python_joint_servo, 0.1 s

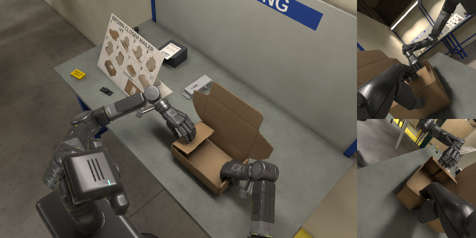R joints 63 26 -52 79 90 -86 -58, 495 -77 31, 0 0 -100, -19 98 0, 3, tips 15 34 124, 21 53 125, 3 51 124, -13 49 121, -28 50 109. L joints 47 48 -37 87 125 -71 -70, 474 167 89, 3 -56 -83, -4 82 -56, 60, tips 15 -9 125, 21 -85 125, 4 -84 125, -13 -85 121, -28 -87 109. Torso joints 277. Base. Camera 20 -314 1107, 40 45 -80, 75 -66 0
right.servo_j([1.097, 0.452, -0.905, 1.385, 1.567, -1.508, -1.013])
right.gripper.move(0.003)
right.move_thumb(0.015, 0.034, 0.124)
right.move_index(0.021, 0.053, 0.125)
right.move_middle(0.003, 0.051, 0.124)
right.move_ring(-0.013, 0.049, 0.121)
right.move_little(-0.028, 0.050, 0.109)
left.servo_j([0.813, 0.830, -0.642, 1.513, 2.175, -1.242, -1.221])
left.gripper.move(0.060)
left.move_thumb(0.015, -0.009, 0.125)
left.move_index(0.021, -0.085, 0.125)
left.move_middle(0.004, -0.084, 0.125)
left.move_ring(-0.013, -0.085, 0.121)
left.move_little(-0.028, -0.087, 0.109)
torso.move(0.277)
base.move(0.000, 0.000, 0.000)

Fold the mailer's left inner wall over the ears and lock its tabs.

right.servo_j([1.088, 0.450, -0.910, 1.375, 1.564, -1.504, -1.026])
right.gripper.move(0.000)
right.move_thumb(0.014, 0.073, 0.103)
right.move_index(0.019, 0.027, 0.110)
right.move_middle(0.004, 0.045, 0.122)
right.move_ring(-0.011, 0.044, 0.119)
right.move_little(-0.028, 0.051, 0.109)
left.servo_j([0.876, 0.819, -0.703, 1.513, 2.086, -1.272, -1.170])
left.gripper.move(0.061)
left.move_index(0.021, -0.084, 0.125)
left.move_middle(0.004, -0.085, 0.126)
